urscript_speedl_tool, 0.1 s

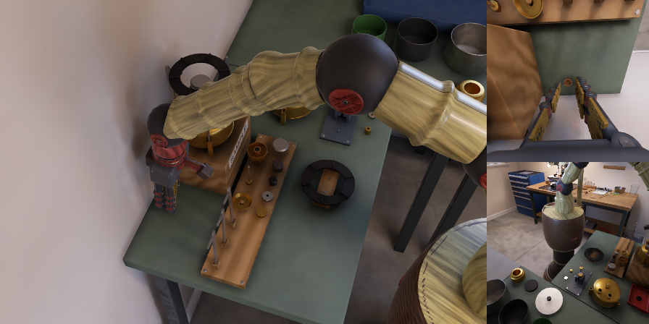R -186 1104 678, -12 99 5, -33 0 -95, 33. Camera 1162, -1 82 57, 100 2 0

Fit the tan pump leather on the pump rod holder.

speedl(in_tool([-0.011, -0.003, 0.039, 0.03, 0.21, -0.01]), a=5)
rq_move(192)
